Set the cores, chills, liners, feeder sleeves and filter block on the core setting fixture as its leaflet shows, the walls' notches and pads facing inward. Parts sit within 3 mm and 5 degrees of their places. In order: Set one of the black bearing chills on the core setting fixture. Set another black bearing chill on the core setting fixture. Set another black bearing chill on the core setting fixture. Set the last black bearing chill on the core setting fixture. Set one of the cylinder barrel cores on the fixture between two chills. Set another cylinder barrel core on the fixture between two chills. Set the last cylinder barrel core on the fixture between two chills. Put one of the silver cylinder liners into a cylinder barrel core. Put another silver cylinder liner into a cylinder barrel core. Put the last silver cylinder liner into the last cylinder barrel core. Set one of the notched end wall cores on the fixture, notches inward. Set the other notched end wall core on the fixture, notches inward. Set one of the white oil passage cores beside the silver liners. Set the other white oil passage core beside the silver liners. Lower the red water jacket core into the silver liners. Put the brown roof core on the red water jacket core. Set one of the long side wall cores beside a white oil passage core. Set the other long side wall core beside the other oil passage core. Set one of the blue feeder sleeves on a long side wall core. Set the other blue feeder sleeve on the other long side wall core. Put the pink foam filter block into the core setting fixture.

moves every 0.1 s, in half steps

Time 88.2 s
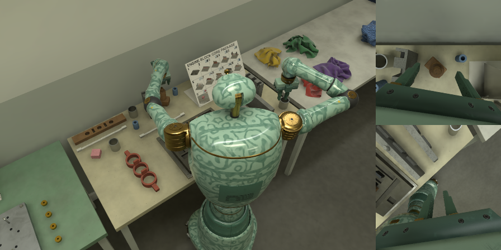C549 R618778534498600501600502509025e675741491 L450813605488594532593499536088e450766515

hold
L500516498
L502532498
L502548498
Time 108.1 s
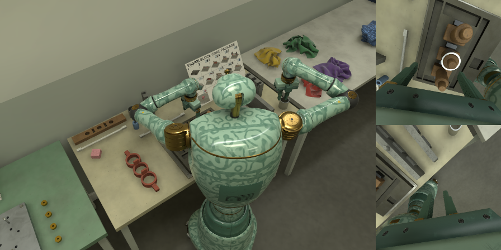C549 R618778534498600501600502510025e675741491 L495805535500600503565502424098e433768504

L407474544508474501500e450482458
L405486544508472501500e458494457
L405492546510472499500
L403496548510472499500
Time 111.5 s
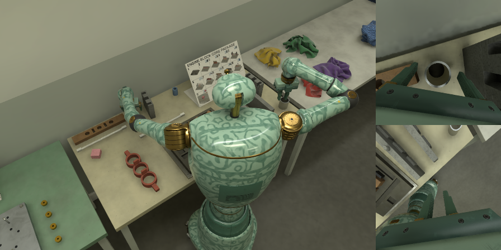C549 R618778534498600501600502510025e675741491 L403842582498594534600499508098e432779497

hold
L500500498
L500500498500500500460
L500500498500500500460
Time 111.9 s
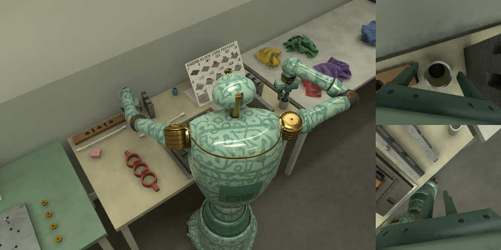C549 R618778534498600501600502509025e675741491 L403844582498594534600500508080e432779497

L500498500500500500466
L500498500
hold
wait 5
L502498502
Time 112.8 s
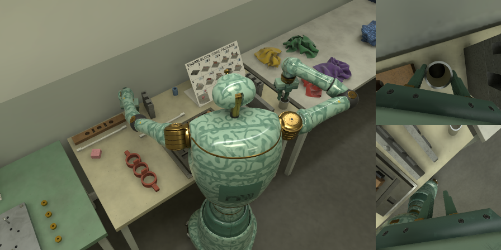C549 R618778534498600501600502509025e675741491 L403844582498594534600500508057e432779497

hold
hold
hold
L500478498
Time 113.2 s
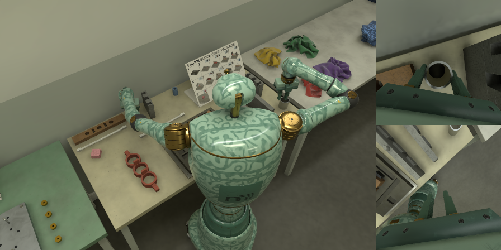C549 R618778534498600501600502509025e675741491 L403844582498594534600499508057e432779498

L502458498
L509436495502506500500
L519420488502512500500
L533412476500522500500
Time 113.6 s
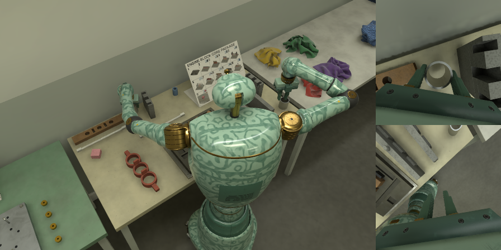C549 R618778534498600501600502509025e675741491 L405832581499594535600500504057e427777492

L550412466500534498500
L563420458498542498500
L571426453498546498500
L576434448500550498500
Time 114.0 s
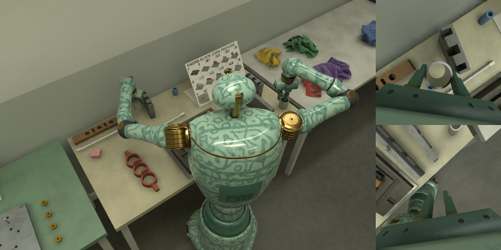C549 R618778534498600501600502509025e675741491 L418815572508594533597500476057e419774482

L580438446500554498500
L582444444498556498500
L583448441498558500500
L587452439500558500500
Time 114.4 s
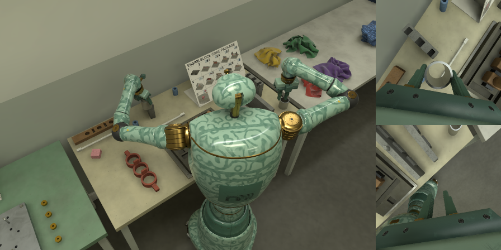C549 R618778534498600501600502509025e675741491 L435803560520594527579500439057e414770476

L589456439500558498500
L587462439498560498500
L587466437498560498500
L587470437498560498500
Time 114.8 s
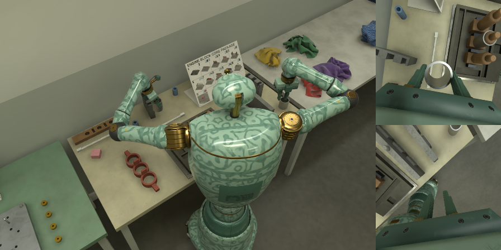C549 R618778534498600501600502509025e675741491 L451796548529594517551500414057e413767474

L587472437500560498500
L587476437500560498500
L587480437498560498500
L587488437498560498500
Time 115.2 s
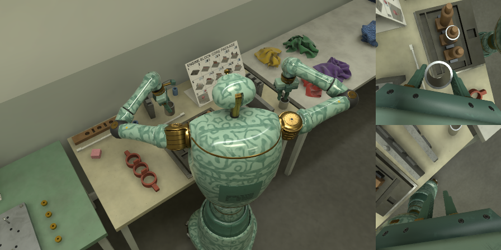C549 R618778534498600501600502509025e675741491 L472791533533594501504499400057e414766478

L585496437500560498500
L577506442500556500500
L564514450500548500500
L546524464498532498500
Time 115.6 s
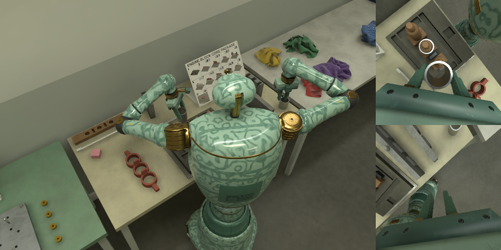C549 R618778534498600501600502509025e675741491 L486792522531594489468499405057e419768486

L524528481498518498500
L511520491
hold
L502500498
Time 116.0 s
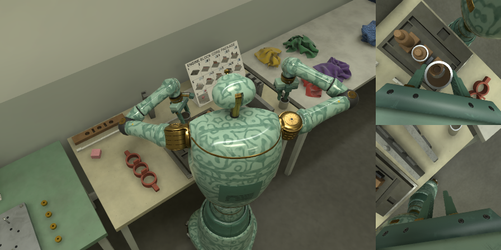C549 R617778534498600501600502510025e675741491 L491797518530594484457498410057e421772487

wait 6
L500498498
hold
hold
hold
L498502498502502500500e501512496
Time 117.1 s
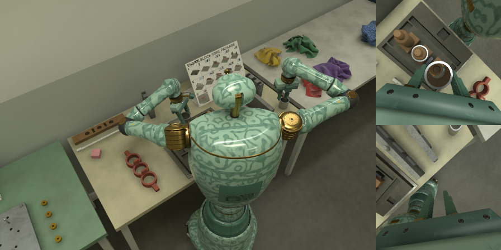C549 R618778534498600501600502509025e675741491 L491797518530594484457498410057e420772487

L498508496504502500500e501516490
L500516496
L500524498
L500526498
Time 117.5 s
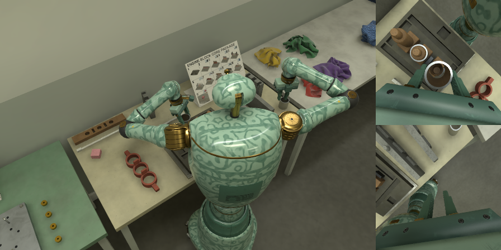C549 R618778534498600501600502509025e675741491 L491801518530594485456500410057e421776484

L500522498
L500522500
L500520500
L500512498
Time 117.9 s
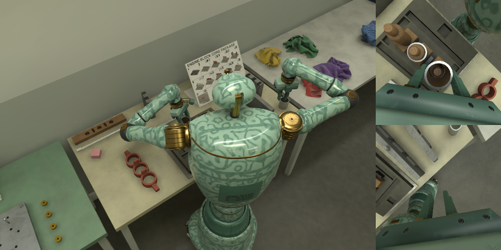C549 R618778534498600501600502509025e675741491 L491806518530594485456500410057e422779483

hold
hold
hold
L500512500
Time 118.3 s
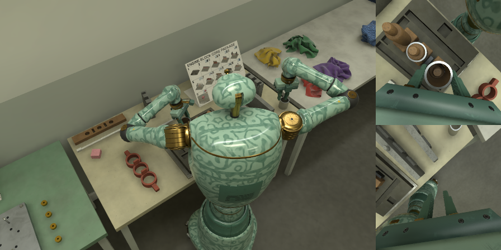C549 R618778534498600501600502509025e675741491 L491807518530594486456500410057e422780482

L500528500
L500540498
L500544498e509536479
L500542498
